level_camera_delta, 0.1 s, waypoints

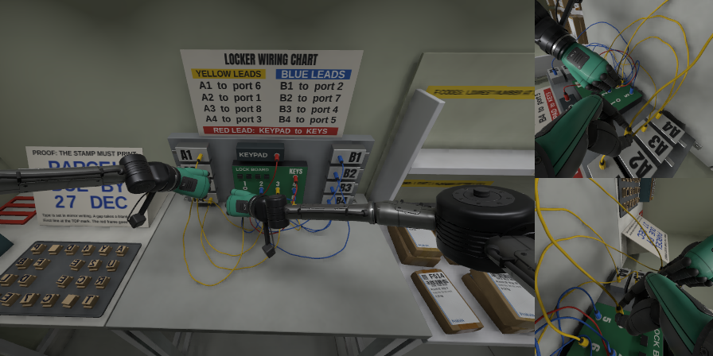R -79 491 469, 1 62 79, -100 0 1, 2, tips 13 33 124, 16 57 126, 7 44 68, -10 42 61, -22 40 55. L -211 417 476, -22 57 79, -93 -37 1, 1, tips 14 -35 124, 16 -58 126, 7 -44 68, -10 -41 61, -22 -40 55. Base. Head 0 36. Camera 610, 0 63 78, 100 0 0

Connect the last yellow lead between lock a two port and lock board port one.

R498501536499501501498t502506499i501495499m500500500r500500500l500500500 L502501532501497500499t502495499i501507498m500500500r500501500l500500500 B500500500 E505500
